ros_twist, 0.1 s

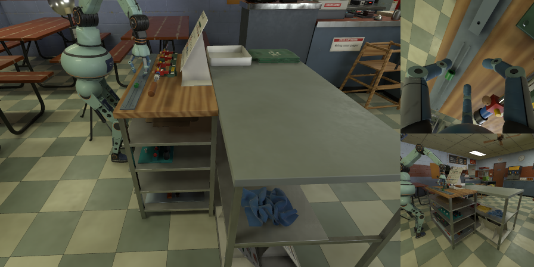R 372 -382 902, -10 1 -99, 99 0 -10, 66, tips 0 -41 147, 35 20 146, -36 21 147. Base. Camera 662 -1657 1332, 3 83 -56, 100 -3 0

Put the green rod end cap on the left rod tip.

twist: {linear: {x: -0.018, y: -0.185, z: -0.046}, angular: {x: 0.02, y: 0.07, z: 0.03}}
gripper: {position: 0.066}
thumb: {thumb_x: 0.000, thumb_y: 0.000, thumb_z: 0.000}
index: {index_x: 0.000, index_y: 0.000, index_z: 0.000}
middle: {middle_x: 0.000, middle_y: 0.000, middle_z: 0.000}
cmd_vel: {linear: {x: 0.000, y: 0.000}, angular: {z: 0.00}}
